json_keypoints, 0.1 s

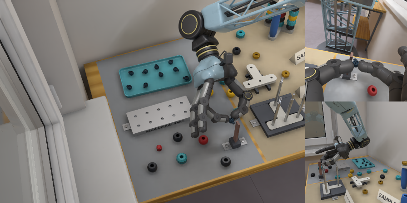R 503 209 879, -91 -8 -40, -15 98 16, 7, tips 0 -17 158, 30 95 176, 0 14 161, -30 95 176. Base. Camera -47 462 1715, 62 -6 -78, -19 -98 -8
{"arm": {"points": [612.9, 218.0, 927.5, 505.4, 195.7, 877.3, 501.3, 222.3, 881.6], "thumb": [0.0, -16.9, 158.4], "index": [30.3, 94.7, 176.4], "middle": [0.0, 13.6, 160.8], "ring": [-30.3, 95.0, 175.6]}, "base": [0.0, 0.0, 0.000]}

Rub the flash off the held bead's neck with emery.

{"arm": {"points": [611.3, 215.6, 925.5, 502.4, 197.6, 877.4, 499.6, 217.1, 880.5], "thumb": [0.0, -7.8, 152.5], "index": [30.3, 94.6, 176.5], "middle": [0.0, -2.5, 151.5], "ring": [-30.3, 95.5, 175.6]}, "base": [-0.1, 0.0, 0.000]}
